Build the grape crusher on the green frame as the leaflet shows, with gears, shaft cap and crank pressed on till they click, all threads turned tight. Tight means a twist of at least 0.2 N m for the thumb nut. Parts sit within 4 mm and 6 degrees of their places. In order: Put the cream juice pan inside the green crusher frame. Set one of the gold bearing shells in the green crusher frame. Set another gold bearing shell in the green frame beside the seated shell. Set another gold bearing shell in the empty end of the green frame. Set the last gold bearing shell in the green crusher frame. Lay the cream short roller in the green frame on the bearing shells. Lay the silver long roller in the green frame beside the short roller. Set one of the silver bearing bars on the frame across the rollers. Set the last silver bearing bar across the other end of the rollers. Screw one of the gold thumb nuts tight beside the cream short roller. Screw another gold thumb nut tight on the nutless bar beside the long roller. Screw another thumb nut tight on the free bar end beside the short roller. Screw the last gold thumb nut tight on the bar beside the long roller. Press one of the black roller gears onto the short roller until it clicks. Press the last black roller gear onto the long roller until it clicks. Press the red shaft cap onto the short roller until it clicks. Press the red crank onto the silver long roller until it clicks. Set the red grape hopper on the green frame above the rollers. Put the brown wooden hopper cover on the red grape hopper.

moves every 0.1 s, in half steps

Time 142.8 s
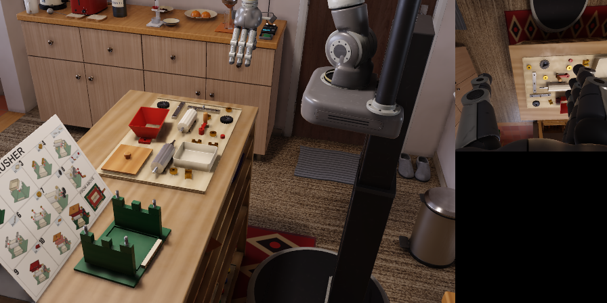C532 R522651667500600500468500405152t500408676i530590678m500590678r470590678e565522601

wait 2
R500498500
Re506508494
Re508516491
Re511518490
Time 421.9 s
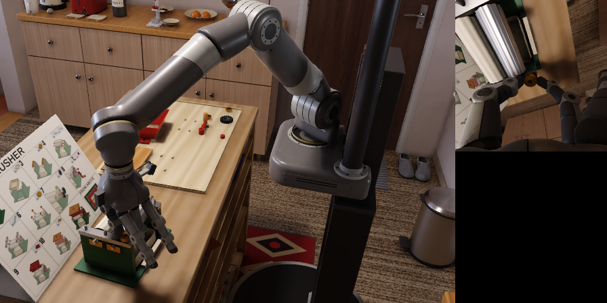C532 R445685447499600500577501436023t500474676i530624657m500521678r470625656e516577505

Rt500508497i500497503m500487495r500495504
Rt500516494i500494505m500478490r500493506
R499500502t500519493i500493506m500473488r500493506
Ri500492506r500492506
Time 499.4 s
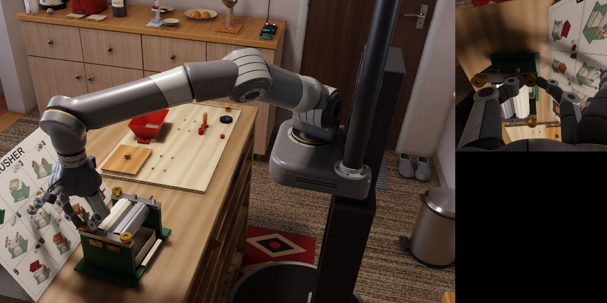C532 R419685456501600500408501539019t500476676i530626655m500519677r470626655e512601484

R499498502502606501500
R499498502502606501500
R499498502500606500500
R499498502500606500500e510528476
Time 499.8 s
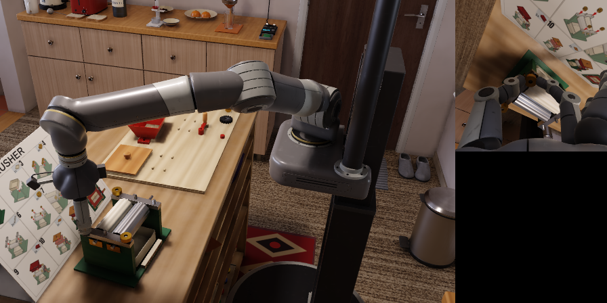C532 R419685456500600500476500597019t500477676i530626655m500519677r470626655e514605480

R499498502500608500500
R499498502502608501500
R501498503500606500500
R501498503500606500500
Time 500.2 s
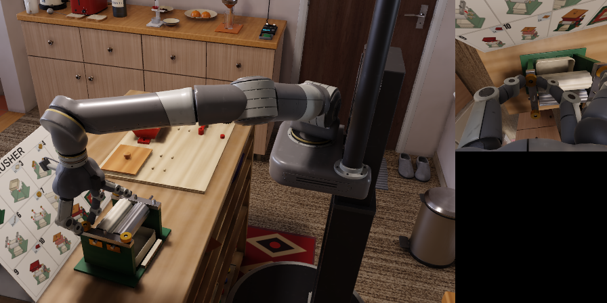C532 R419685456500600500547500589019t500477676i530626655m500519678r470626655e516611475

R501498503500606500500e504536481
R501498503500604500500
R501498503500592500500
R501498503500572500500
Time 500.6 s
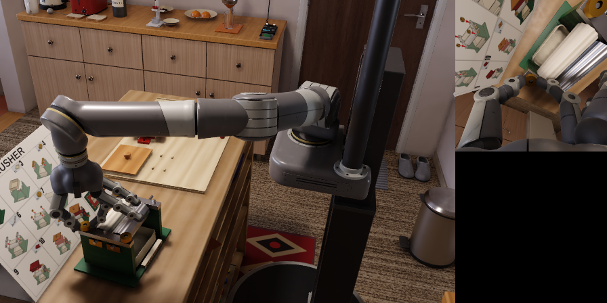C532 R419685456500600500598500520019t500477676i530626655m500519677r470626655e517619471

R501498503500542500500
hold
hold
Rt500515495i500499501m500478491
Rt500506498m500491497
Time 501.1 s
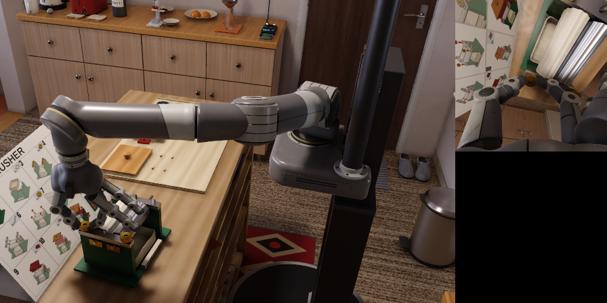C532 R419685456500600500600500502019t500477676i530626655m500519678r470626655e517620471

Rt500499500i500501500m500501500
Rt500498500i500501499m500502500
Rt500497500m500503500
Rt500496500i500498501m500503500
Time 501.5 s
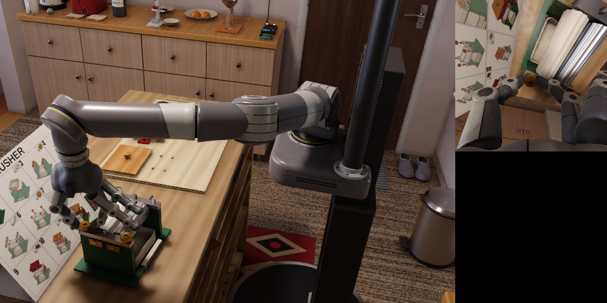C532 R419685457500600500600500502025t500474676i530623658m500522678r470626655e517620471

Rt500493500i500500499m500507500r500499501
Rt500495500i500501498
Ri500502498
Ri500503498r500499501
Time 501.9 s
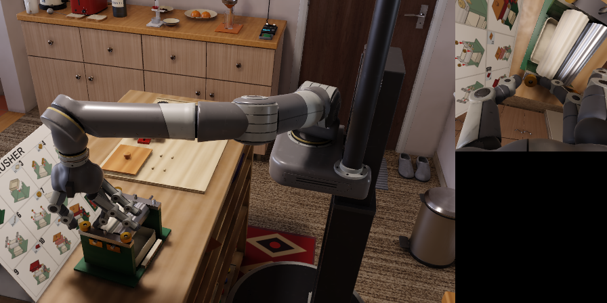C532 R419685457500600500600500502036t500469676i530619662m500528678r470625656e517620471

Ri500503498
Ri500505496
R500498500500498500500i500504497
R500498500500478500500m500502501
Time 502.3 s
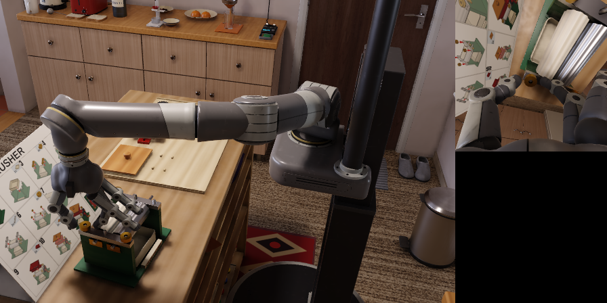C532 R419685456500600500600500505037t500469676i530624658m500529678r470625657e517620471

R500496500500450500500m500501500
R500496500500424500500
R499494502500408500500e497474512
R499496502500400500500
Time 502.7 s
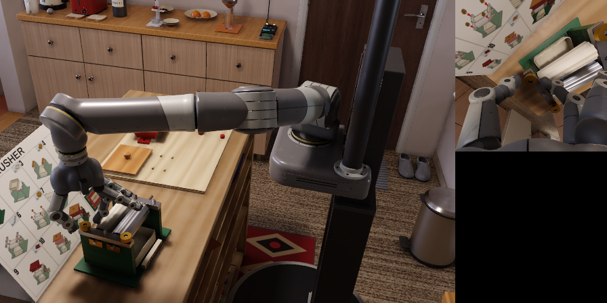C532 R419684457500600500579500562037t500468676i530624658m500529678r470625657e516615473

R498498499500398500500
R498498499500400500500
R499500502500400500500
R500500500499398502500e498474515
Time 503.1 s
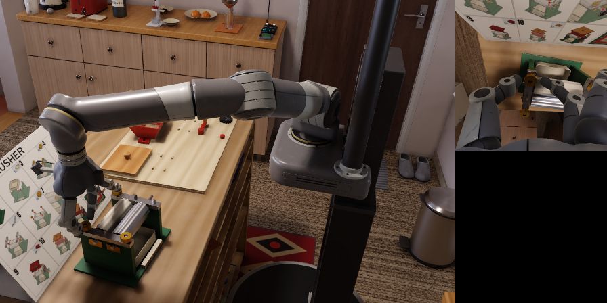C532 R419684456500600500511500599038t500468676i530624658m500529678r470625657e515608477

R500498500499398502500
R500498500500400500500
R500500500500400500500
R499500502500400500500
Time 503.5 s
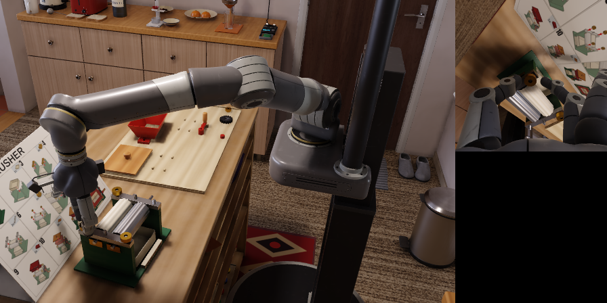C532 R418684456500600500437500578038t500468676i530624658m500529678r470625657e513602482

R500498500500400500500e492484518
R500498500500400500500
R501500498500398500500
R500500500500400500500
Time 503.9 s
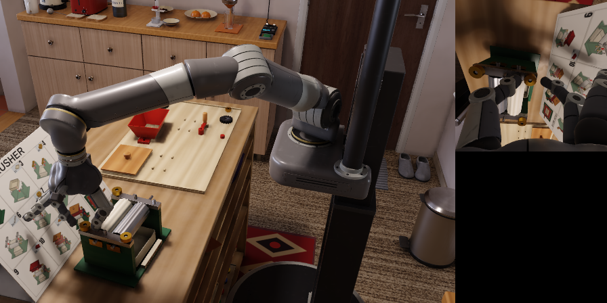C532 R418684456500600500402500520038t500468676i530624658m500529678r470625657e511598486

R500502500500402500500
R500504500500414500500
R500506500500434500500e495498509
R500504500500464500500
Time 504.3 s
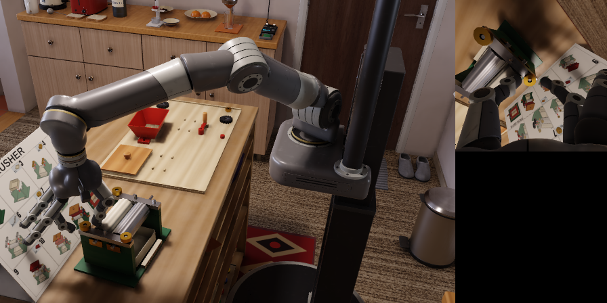C532 R418685456500600500412500453037t500469676i530624658m500529678r470625657e509596490

R500504500500488500500
hold
R502502501t500499500
hold
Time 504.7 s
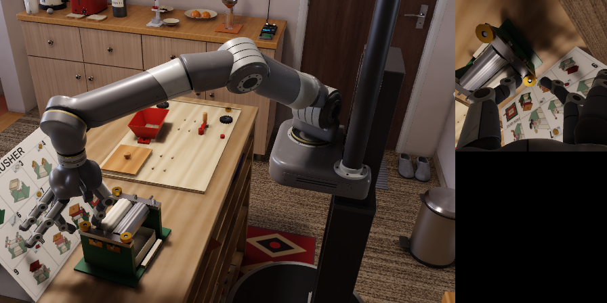C532 R418685456500600500413500451036t500470676i530624658m500529678r470625657e509596491

hold
hold
Rt500498500
Rt500504500m500495500
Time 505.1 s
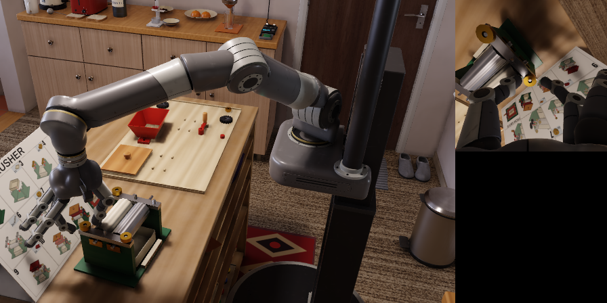C532 R418685456500600500413500451037t500469675i530624658m500529678r470625657e509596491

R501502503
hold
Rt500504500m500495500
Rt500504500
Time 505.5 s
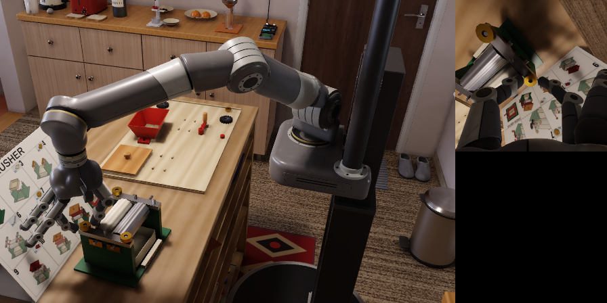C532 R419685456500600500413500451026t500474675i530624658m500523678r470625657e509596491

Rt500499500m500495500
Rm500495500
Rt500505499i500500499m500492498r500499501
Rt500513496i500497503m500483493r500495504
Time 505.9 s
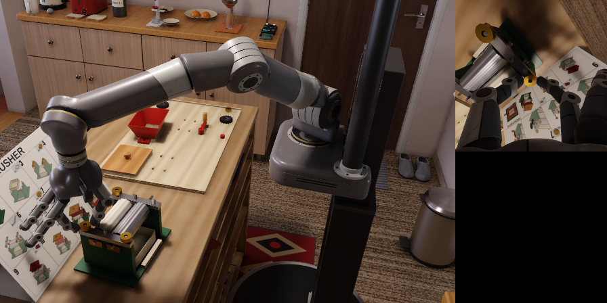C532 R418685456500600500413500452023t500474675i530622660m500520678r470624657e509596491

Rt500520493i500493506m500474488r500492507
Ri500492506m500474488r500492506
Rt500519493i500491507m500473488r500492506
Ri500493505r500492506
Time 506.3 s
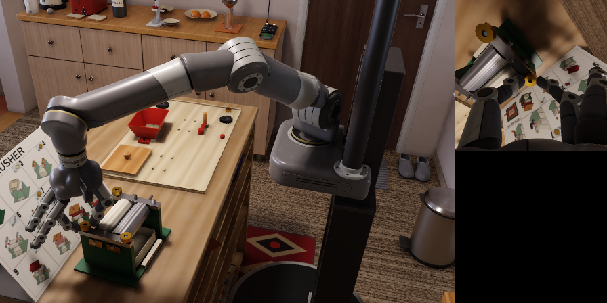C532 R419685456500600500413500452021t500476675i530613667m500520678r470614665e509596491

Ri500493505r500492505
Ri500496503r500492505
Ri500504497r500508494
hold
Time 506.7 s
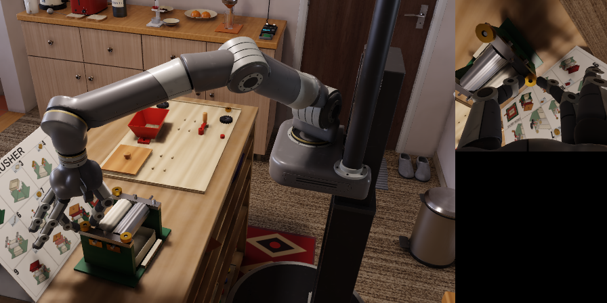C532 R419685456500600500413500452021t500476675i530610669m500520678r470609669e509596491

Rr500511492
Ri500504497r500509492
Rr500508493
hold
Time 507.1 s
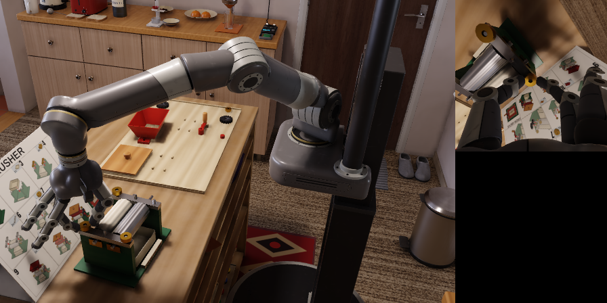C532 R419685456500600500413500452021t500476675i530611668m500520678r470624657e509596491

Ri500504497r500504497
hold
hold
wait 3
R500500500500504500500
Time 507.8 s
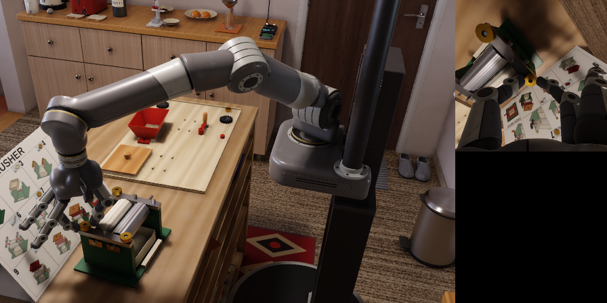C532 R419685456500600500412500452021t500476675i530613667m500520678r470627655e509596491

R500498500500528500500
R500498500500554500500
R501498498500578500500
R501498498500596500500
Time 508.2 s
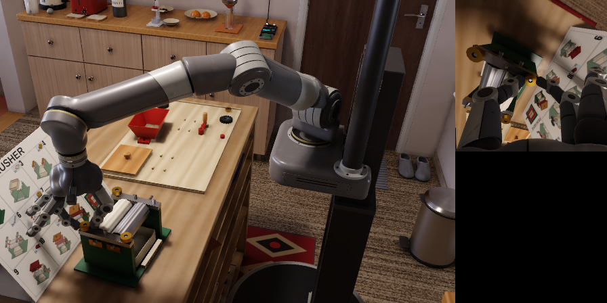C532 R419685457500600500400500498021t500476675i530613667m500519678r470627655e510597488

R499498497500604500500
R499498497500606500500e510522471
R498498499500606500500
R498498499500606500500
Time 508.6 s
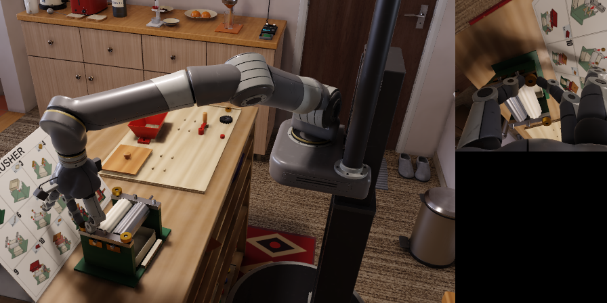C532 R419685457500600500430500571021t500476675i530613667m500520678r470627655e512602483

R498498499499604502500
R497498498499604502500
R497498498500606500500e507532476
R497498498500606500500
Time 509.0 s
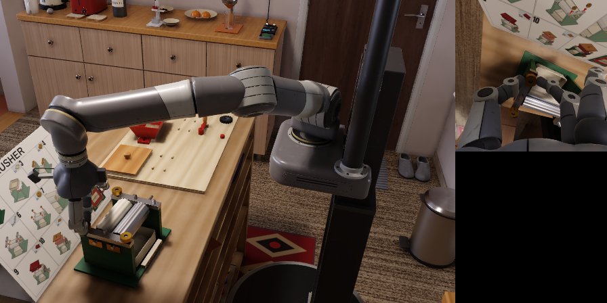C532 R419685456500600500504500600021t500476675i530613667m500520678r470627655e514607478

R497498498500604500500
R496498500500604500500
R496498500500604500500
R498500499500604500500e504538481
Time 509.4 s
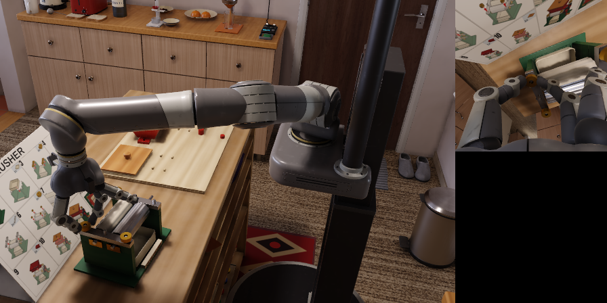C532 R419685456500600500575500566019t500479674i530613667m500521678r470627655e515613474

R500500500500604500500
R498500499500602500500
R498500499500588500500
R497500501500566500500
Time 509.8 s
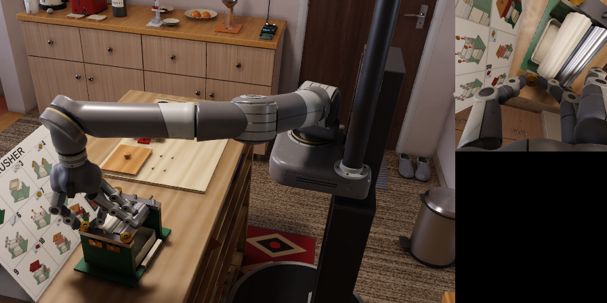C532 R419685456500600500600500501019t500479674i530613667m500521678r470627655e516620471

R497500501500536500500
R497500501500512500500
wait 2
Rt500508497m500485495
Rt500501500i500501500m500499500
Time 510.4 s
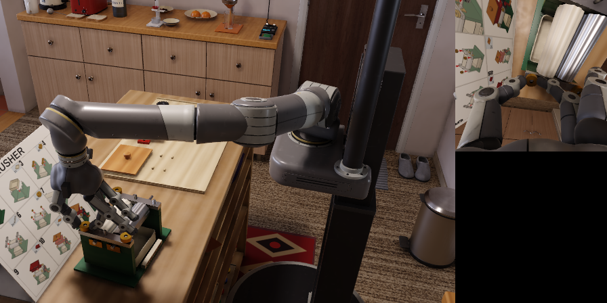C532 R419685456500600500600500491019t500479674i530613667m500521678r470627655e516621471

Rt500498500m500501500
Rt500497500m500502500
Rt500496500i500500501m500502499
Rt500493500i500503498m500506499
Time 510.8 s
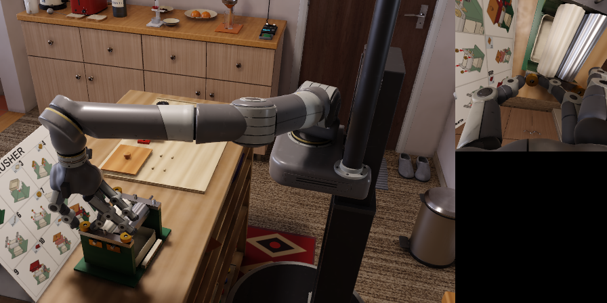C532 R418685456500600500600500491025t500476675i530614666m500524679r470627655e516621471

Rt500494501i500507495m500506499r500499501
Rt500495501m500504500
Ri500505495m500501500
Ri500505496r500499501
